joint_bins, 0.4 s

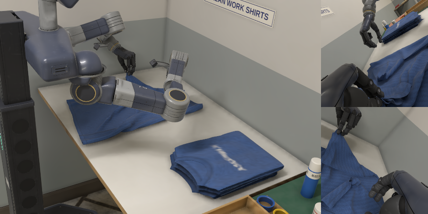R joints 28 80 -79 79 86 -55 -11, 575 -2 937, 7 12 -99, 52 84 14, 27, tips 15 26 125, 23 68 125, 6 68 126, -10 41 66, -22 39 60. L joints -1 102 121 78 -70 -108 -138, 513 271 910, 16 -35 -92, -38 84 -38, 0, tips 15 -40 125, 25 -48 125, 6 -49 126, -10 -43 56, -22 -42 51. Torso joints 509. Base. Camera -368 -1301 1692, 50 72 -47, 84 -54 7

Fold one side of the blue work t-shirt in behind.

157 126 131 158 126 122 135 70 128 128 128 128 128 128 128 128 128 128 128 128 128 128 128 133 112 133 130 132 125 110 0 128 128 128 128 128 128 128 128 128 128 128 128 128 128 128 128 128 128 128
